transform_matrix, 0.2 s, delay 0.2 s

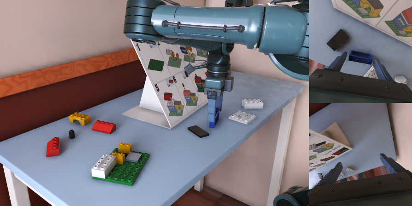R 539 -238 246, -1 1 -100, 0 -100 -1, 110. L 348 99 39, 0 0 -100, 44 -90 0, 78. Base. Camera -191 785 414, 71 -59 -37, -64 -77 0
right matrix: 1.000 0.000 -0.009 0.539 0.001 -1.000 0.007 -0.238 -0.009 -0.007 -1.000 0.246; gripper: 0.110
left matrix: 0.896 0.445 -0.001 0.348 0.445 -0.896 0.000 0.099 -0.001 0.000 -1.000 0.039; gripper: 0.078
base: 0.000 0.000 0.000

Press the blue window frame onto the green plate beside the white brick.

left gripper: 0.035
